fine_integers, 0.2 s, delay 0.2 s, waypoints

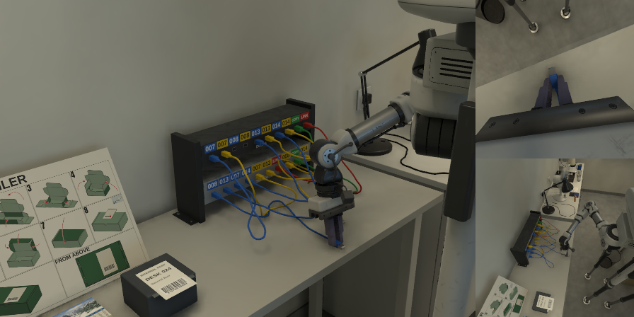R 510 -44 777, -20 2 -98, 13 99 0, 13. Camera -183 848 1457, 71 -60 -38, -65 -76 -3
50981,-4384,77695,-1929,-29299,-129,1308

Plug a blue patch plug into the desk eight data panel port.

50982,-4382,79695,-1712,-29345,-168,0
